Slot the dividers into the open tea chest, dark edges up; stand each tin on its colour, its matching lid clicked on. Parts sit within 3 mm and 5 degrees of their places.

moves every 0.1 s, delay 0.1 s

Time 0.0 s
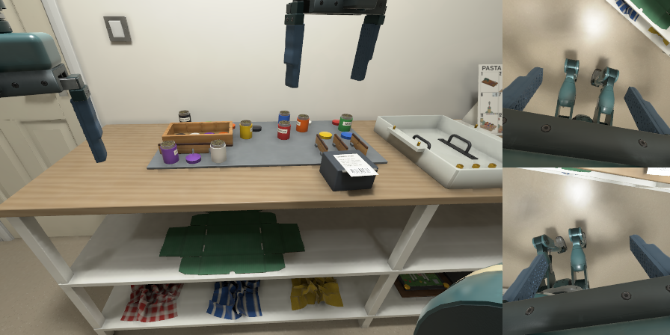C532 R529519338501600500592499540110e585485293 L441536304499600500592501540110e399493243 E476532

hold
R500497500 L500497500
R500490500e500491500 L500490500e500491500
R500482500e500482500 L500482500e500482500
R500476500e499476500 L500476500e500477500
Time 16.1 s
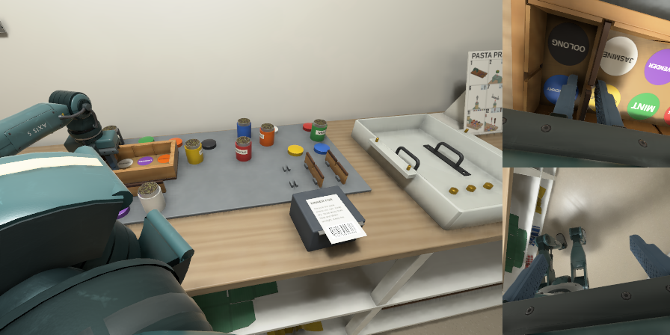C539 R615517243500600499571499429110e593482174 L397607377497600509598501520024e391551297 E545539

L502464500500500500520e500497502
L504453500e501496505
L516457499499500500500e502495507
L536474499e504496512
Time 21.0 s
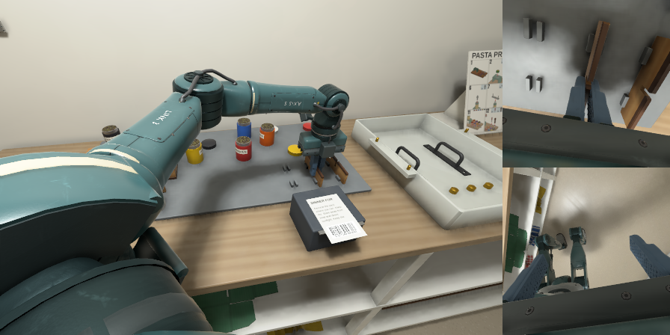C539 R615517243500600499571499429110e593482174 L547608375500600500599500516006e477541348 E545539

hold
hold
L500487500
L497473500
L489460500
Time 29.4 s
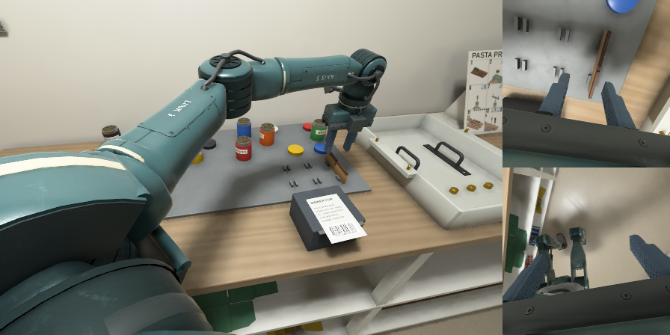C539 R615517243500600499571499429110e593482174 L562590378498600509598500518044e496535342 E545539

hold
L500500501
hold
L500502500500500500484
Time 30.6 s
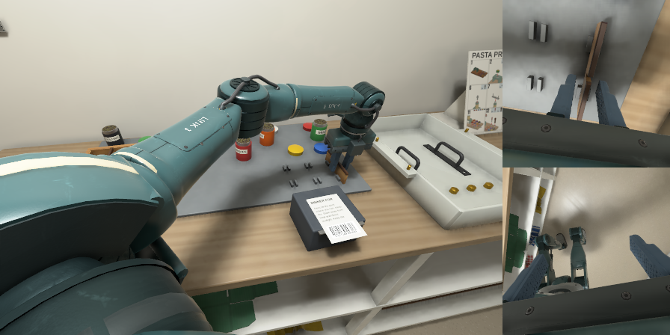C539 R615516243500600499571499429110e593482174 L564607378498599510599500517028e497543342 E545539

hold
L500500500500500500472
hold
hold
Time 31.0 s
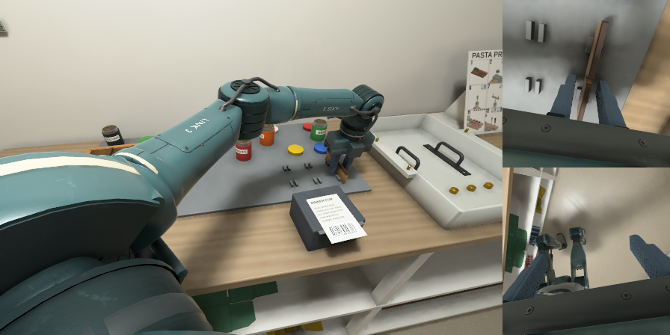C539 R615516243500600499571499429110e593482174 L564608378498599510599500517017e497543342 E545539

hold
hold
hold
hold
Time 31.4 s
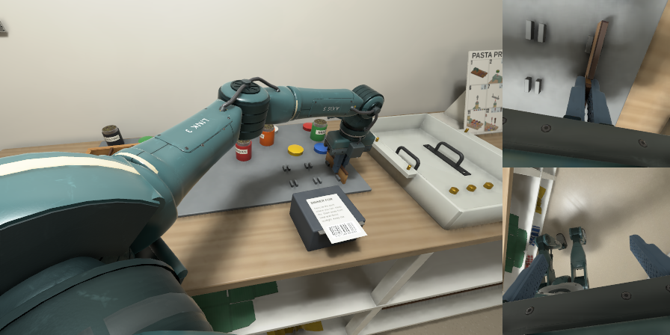C539 R615516243500600499571499429110e593482174 L564608378498599510599500517005e497543342 E545539

hold
Re500500499 L499486500e499489501
L497472500
L488459501
L477458500
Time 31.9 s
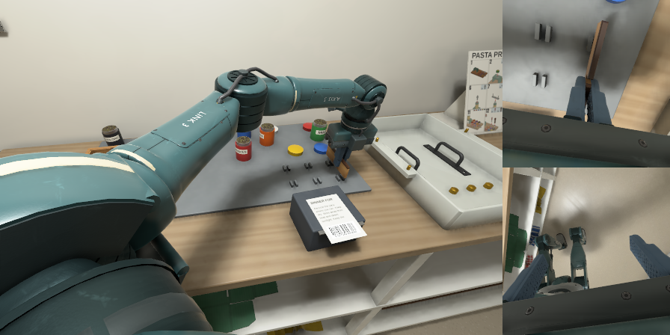C539 R615517243500600499571499429110e593482174 L562598378498599511599500517005e494537343 E545539

L463463502
L453473501
L447484502
L445491502
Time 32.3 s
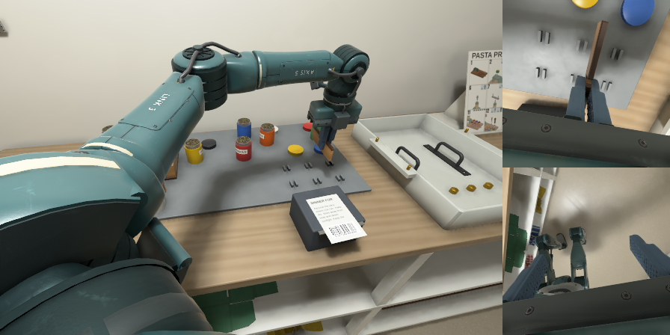C539 R615517243500600499571499429110e593482174 L542586379499599511599500517005e474531348 E545539

L444496502
L443499502
L444500502500499501500
L444500502
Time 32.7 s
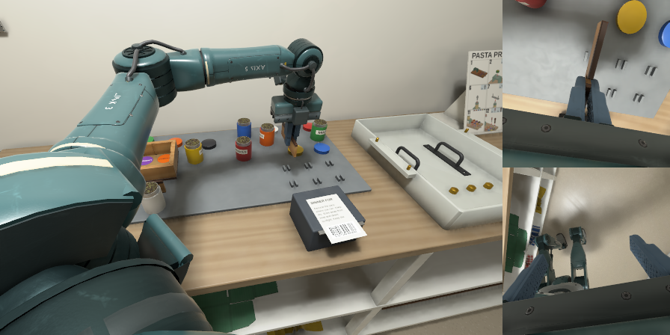C539 R615517243500600499571499429110e593482174 L521585380498599511598500518005e451532348 E545539

L444500502
L443501502
L444501502
L444500502
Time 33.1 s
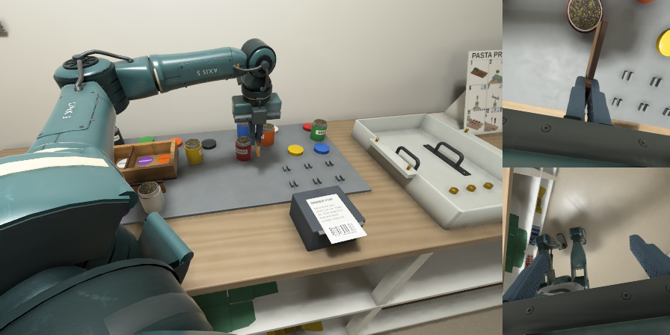C539 R615517243500600499571499429110e593482174 L498585380498599511598500518005e431535342 E545539

L444500502500499500500
L444500502
L444500502
L444500502
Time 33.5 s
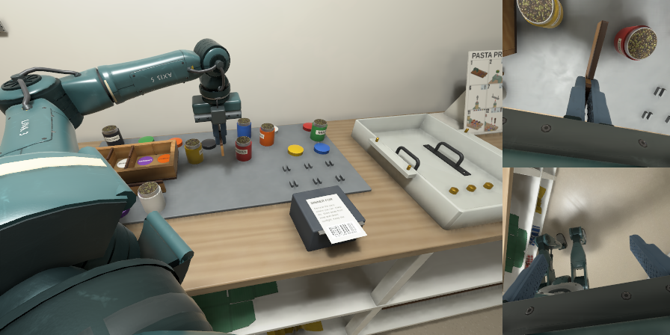C539 R615517243500600499571499429110e593482174 L474585381498599511598500519005e415539332 E545539

L444501502
L444501502
L444501502e478513473
L444501502e481514475
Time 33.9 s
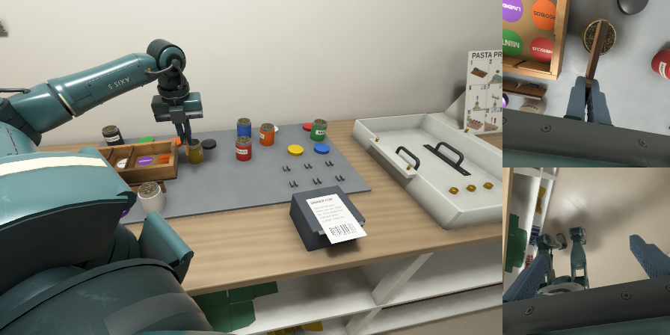C539 R615517243500600499571499429110e593482174 L451585382498599510598500519005e403544320 E545539

L445504502500499500500e484512477
L447507502e486509478
L459512501e490507483
L474515501
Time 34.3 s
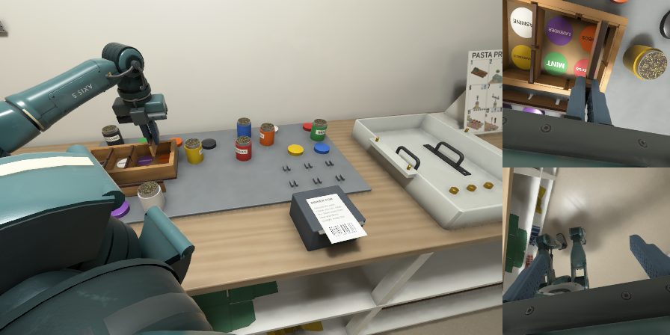C539 R615516243500600499571499429110e593482174 L430588383498599510598500520005e397548311 E545539

L488511501
hold
L500500500
hold
L500501500
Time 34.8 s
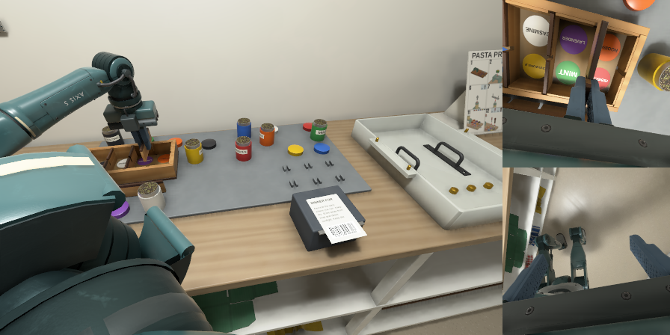C539 R615517243500600499571499429110e593482174 L427591383498599510598500519005e397549310 E545539

L501506501
L501512502499499501500
L501514501
L500515500
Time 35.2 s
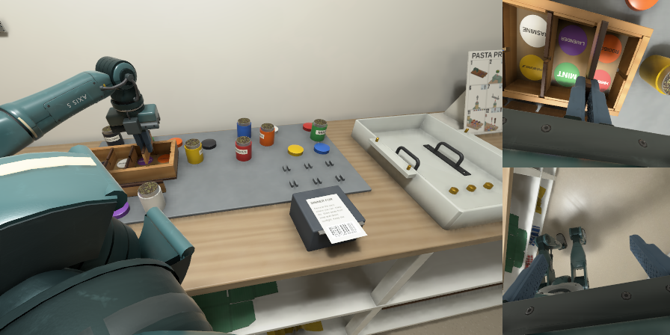C539 R615517243500600499571499429110e593482174 L427595383497600509598501520005e397548310 E545539

L500519500
L500524500
L500522501
L500517500e500504499
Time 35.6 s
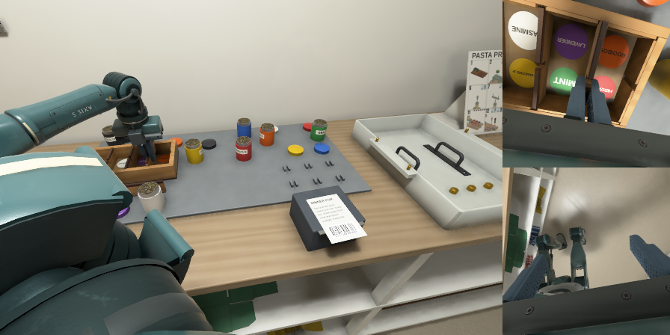C539 R615517243500600499571499429110e593482174 L427603383497600509598501520005e397548310 E545539

L500509500
hold
hold
hold
L500501500500500500519
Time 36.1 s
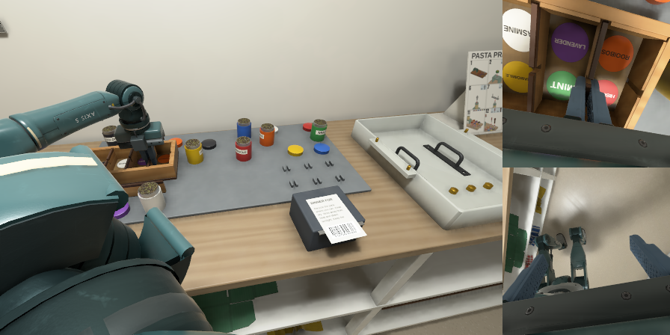C539 R615517243500600499571499429110e593482174 L427606383497600509598501520005e397549310 E545539

hold
hold
hold
hold
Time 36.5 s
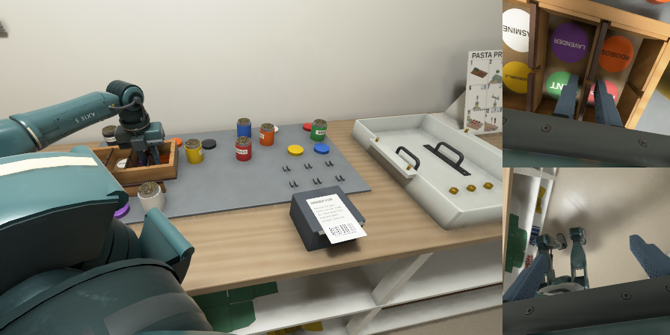C539 R615517243500600499571499429110e593482174 L427606383497600509598501520024e397549310 E545539

hold
L500493500
L500480500
L500470499
L498467498
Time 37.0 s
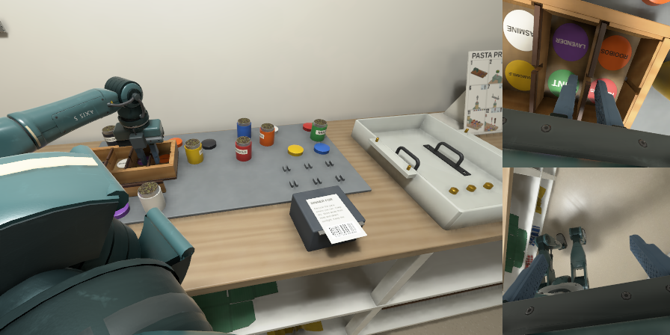C539 R615517243500600499571499429110e593482174 L427601383497600509598501520024e397549310 E545539

L496473496500496500520
L495484495499490500500
L495493495499484499500e499505497
L495496494499482499500
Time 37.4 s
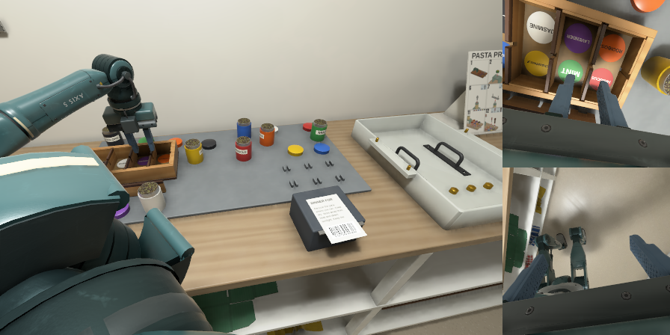C539 R615517243500600499571499429110e593482174 L425591382496600509596501529040e396549309 E545539

L493497493499481499500
L492497492499481499500
L491497491499481498500
L491497490499482498500
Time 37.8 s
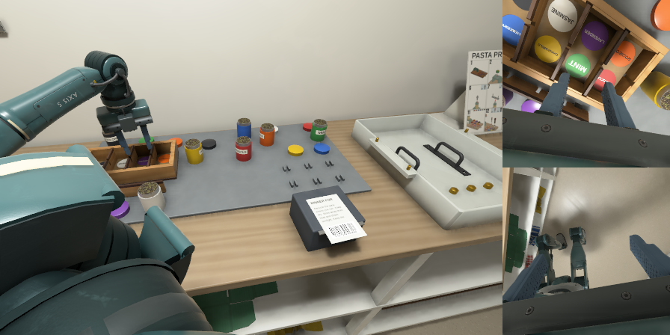C539 R615517243500600499571499429110e593482174 L422589378496600507582499557044e395550307 E545539

L490498489499482499500
L489499488499481499500
L487499487499481499500
L486500486499481499500e493495485
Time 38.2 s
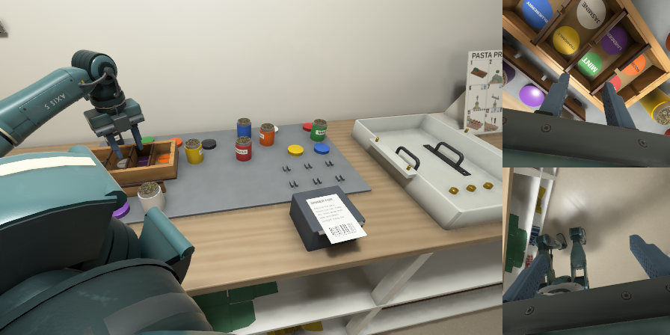C539 R615517243500600499571499429110e593482174 L418589374496600505566499575044e393551302 E545539

L486500486499482499500e492492482
L486500485500482499500e493492483
L486500485500481499500e493490482
L486501486499481498500e494491483
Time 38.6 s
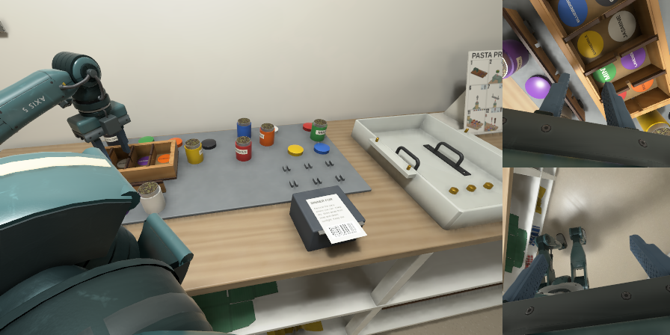C539 R615517243500600499571499429110e593482174 L412589368497600503544498590044e390547295 E545539

L488501488499482498500e496496487
L489501489499482499500e497501488
L491502490499481499500
L492502491499481499500
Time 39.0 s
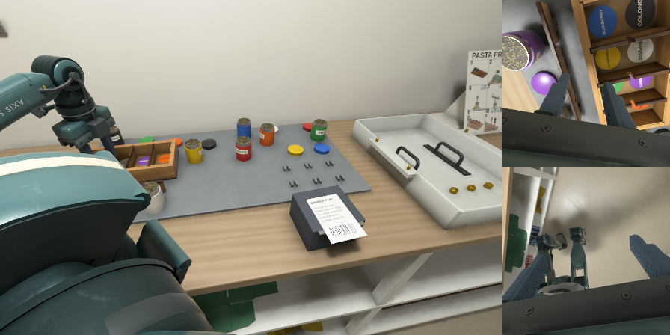C539 R615517243500600499571499430110e593482174 L407589362498600502515499599044e388546290 E545539

L493503492499482499500
L494503494499482499500
L495503495499483499500e499504494
L496504496500486499500
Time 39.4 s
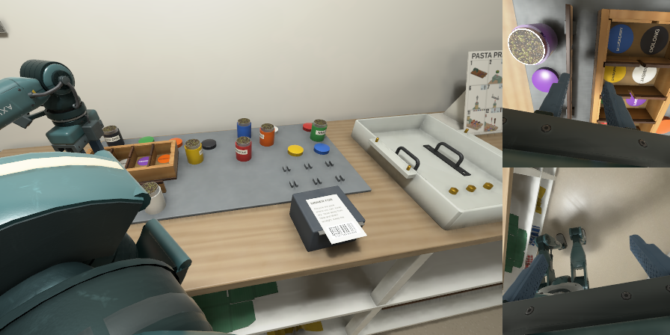C539 R615517243500600499571499429110e593482174 L404591359499600500489500599044e388547287 E545539

L498504498500491499500
hold
L500501500
hold
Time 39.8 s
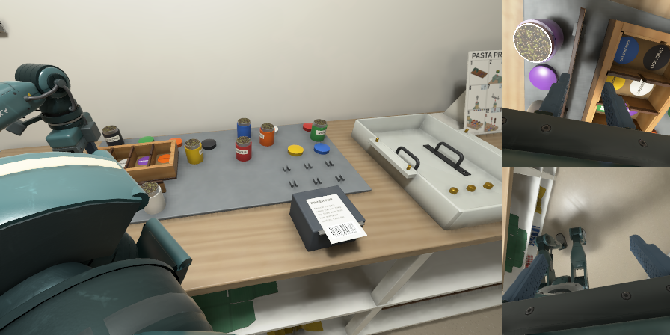C539 R615517243500600499571499429110e593482174 L403592359500600500481500598044e388547286 E545539

hold
L502501496500500500474
L504502491500501500500
L505503488
L505504489499501500500
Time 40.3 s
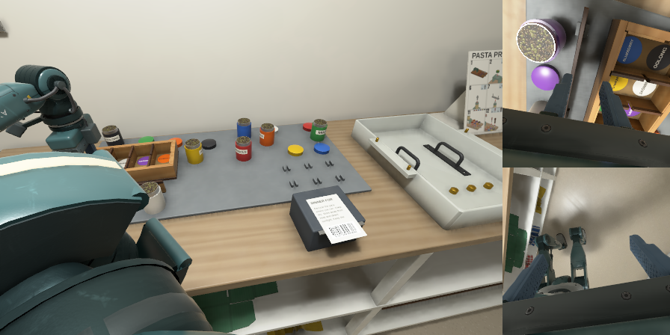C539 R615517243500600499571499429110e593482174 L405592356500600500482500598029e387548283 E545539

L504509491499501501500
L502515494
L501525496e500509494
L501531499
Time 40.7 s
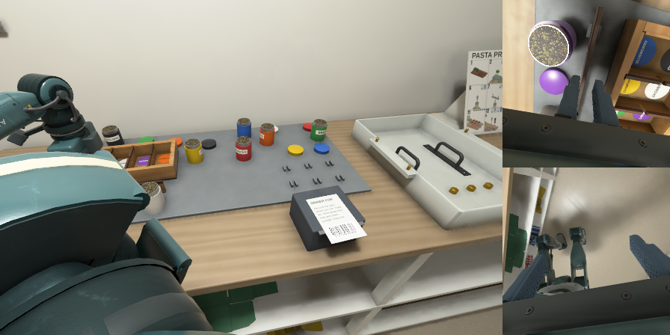C539 R615517243500600499571499429110e593482174 L406598353499600499483500599018e387549281 E545539

L500528500
L499519500
L500510500
hold
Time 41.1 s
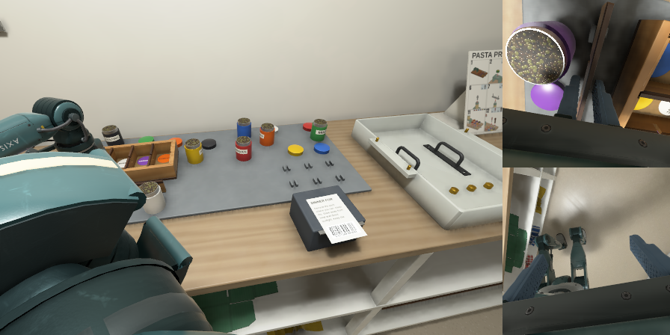C539 R615517243500600499571499429110e593482174 L406607353499600499483501599018e387550280 E545539

hold
L500500500500500500482
hold
hold
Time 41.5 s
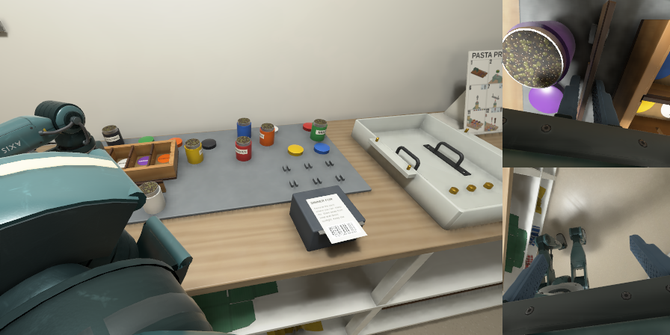C539 R615517243500600499571499429110e593482174 L406607353499600499483501599006e387550281 E545539

hold
hold
hold
L500486501
L500472502e500498502
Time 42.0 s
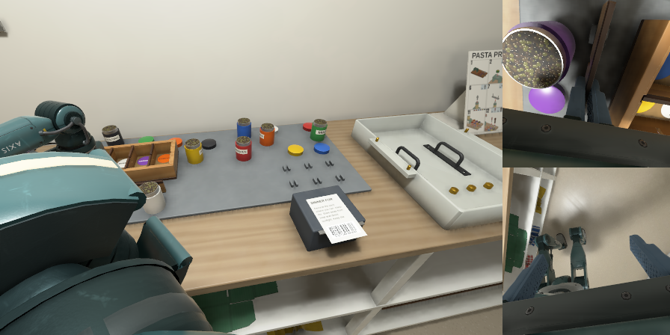C539 R615517243500600499571499429110e593482174 L406606353499600499483500599005e387550281 E545539

L499458507
L498453515e501484517
L498460530500500499500e504478531
L498474543500499499500
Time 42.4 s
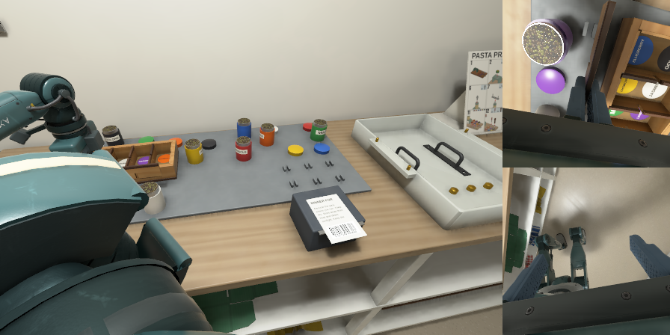C539 R615517243500600499571499429110e593482174 L405588360500600500483500598005e388544288 E545539

L497490552
L496502552501498500500
L497512540
L497517524
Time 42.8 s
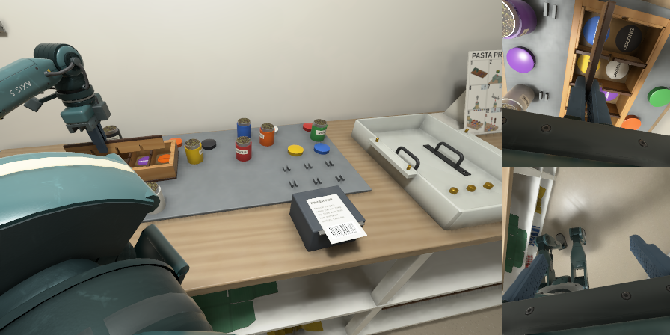C539 R615517243500600499571499429110e593482174 L404588379501600499481501598005e394541305 E545539

L498513511
hold
hold
hold
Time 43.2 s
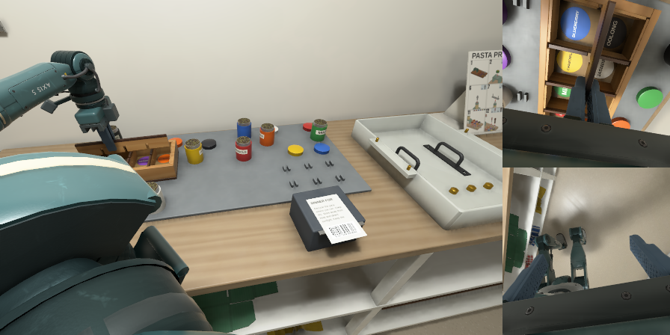C539 R615517243500600499571499429110e593482174 L404591382500600500481500598005e395541307 E545539

L499507499500500502500
L499513499
L500515499500499502500
L500515500
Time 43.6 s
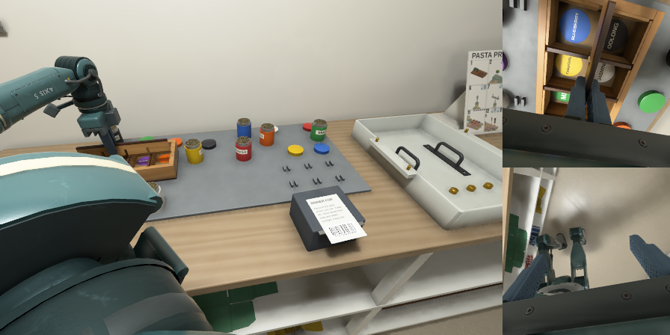C539 R615517243500600499571499429110e593482174 L404596382498600500480499598005e395541307 E545539

L500519500e501504500
L500524500e501505501
L500522500
L500517500
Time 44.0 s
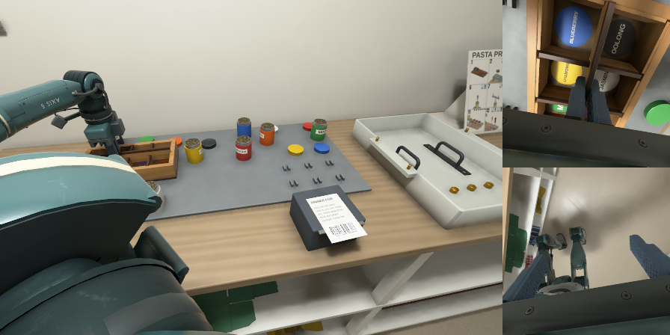C539 R615516243500600499571499430110e593482174 L404604382498600500480499598005e395542307 E545539

L500510500
hold
hold
hold
L500502500500500500519
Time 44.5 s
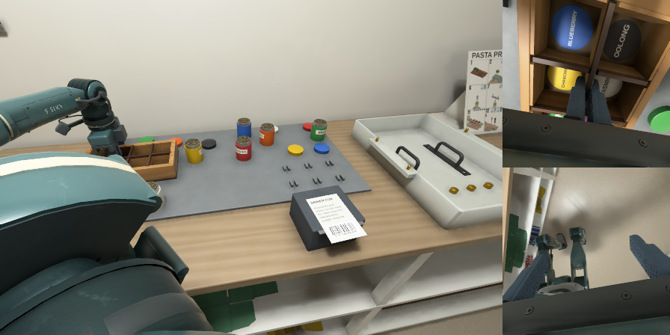C539 R615516243500600499571499429110e593482175 L404605382498600500480499598005e395542308 E545539

hold
hold
hold
hold
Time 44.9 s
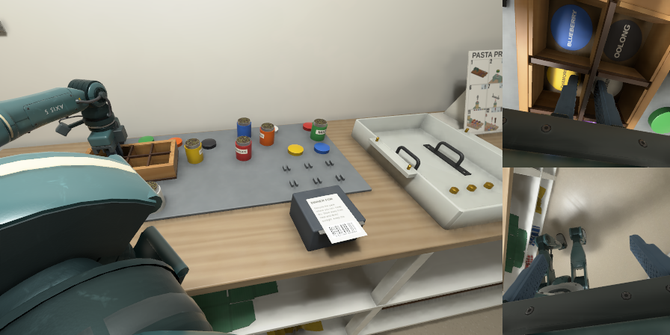C539 R615516243500600499571499429110e593482174 L404606382498600500480499598024e395542307 E545539

hold
L500492500
L500478500
L501467497500502500540
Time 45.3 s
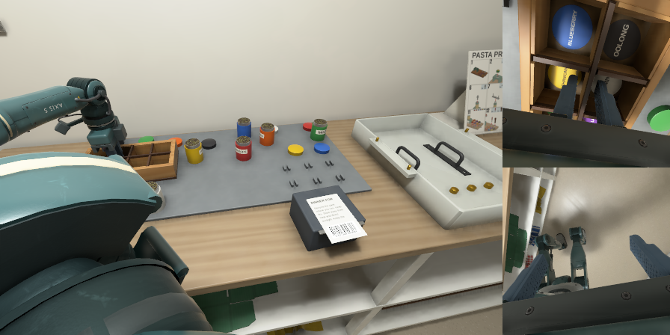C539 R615516243500600499571499429110e593482174 L404602382498600500480499598024e395542307 E545539

L503463491499504500540e497500493
L507468480499508500539
L513479466500514499500
L516490454500517499500
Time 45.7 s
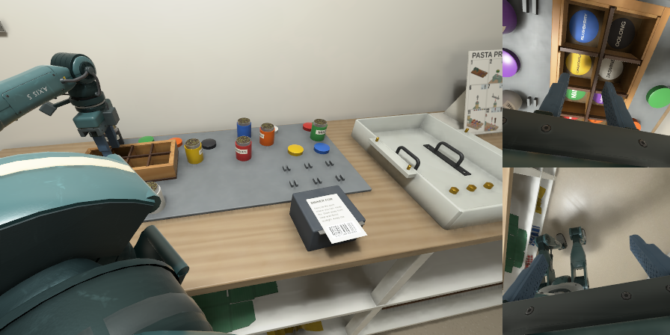C539 R615516243500600499571499429110e593482174 L408589371498600500495499600058e392541300 E545539

L518497449500517499500e487503458
L519501447499517499500e490507459
L520503447499517499500e492506458
L518505454499517499500e495505464
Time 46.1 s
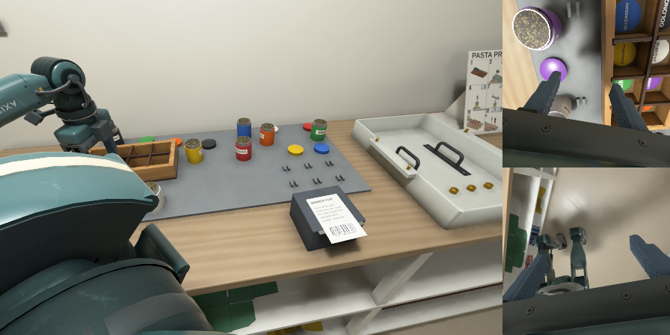C539 R615516243500600499571499429110e593482174 L415589350499600501519500598066e387543283 E545539

L513508466499516499500
L508508480499512499500
hold
hold
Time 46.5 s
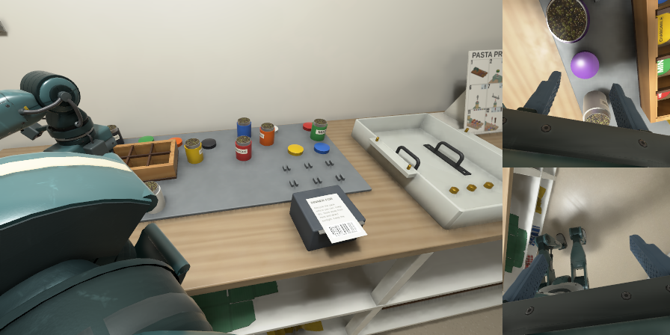C539 R615516243500600499571499429110e593482174 L418591343500600500532500595066e386544275 E545539

hold
L500513500
L499525500
L499535500e500507497
